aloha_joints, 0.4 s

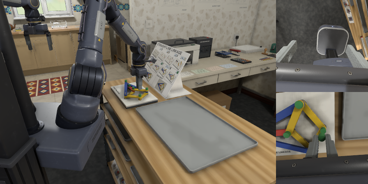R joints -23 41 -58 105 23 43 18, 431 -341 105, 0 0 -100, -84 -53 0, 15. L joints -16 9 0 97 -20 80 21, 402 192 326, 0 0 -100, 0 -100 0, 110. Torso joints 557. Base. Camera -544 -484 536, 89 14 -42, 14 -99 -2
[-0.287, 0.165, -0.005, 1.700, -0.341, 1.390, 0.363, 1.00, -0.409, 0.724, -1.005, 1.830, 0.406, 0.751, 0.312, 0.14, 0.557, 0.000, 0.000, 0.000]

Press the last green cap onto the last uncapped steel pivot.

[-0.287, 0.165, -0.005, 1.700, -0.341, 1.389, 0.363, 1.00, -0.587, 0.769, -0.982, 1.904, 0.435, 0.709, 0.469, 0.00, 0.557, 0.000, 0.000, 0.000]
